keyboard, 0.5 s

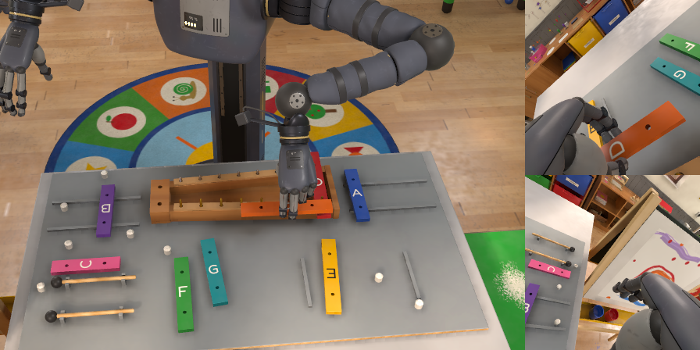R -452 807 1036, 0 100 0, -28 0 -96, 96, tips 15 -12 123, 21 106 124, 4 106 125, -13 107 122, -28 104 102. L 60 1002 912, 0 100 0, -6 0 100, 25, tips 15 -26 124, 24 -66 125, 7 -66 125, -10 -42 56, -22 -41 51. Camera 1104, 1 71 71, 100 -1 0

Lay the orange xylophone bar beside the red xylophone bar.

L> d15 r8 w54 e44 x15
